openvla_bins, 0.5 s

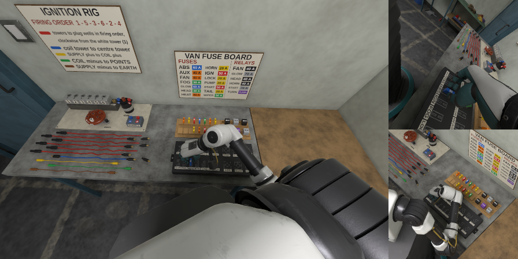R -18 141 693, 1 57 82, -100 -3 3, 13, tips 15 33 124, 23 60 126, 6 61 125, -10 42 56, -22 41 52. Base. Head -25 55. Camera 720, 0 -57 -82

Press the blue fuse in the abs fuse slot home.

141 127 127 128 128 129 38 128 128 128 129 129 128 128 128 128 128 126 133 128 127 132 128 128 128 128 128
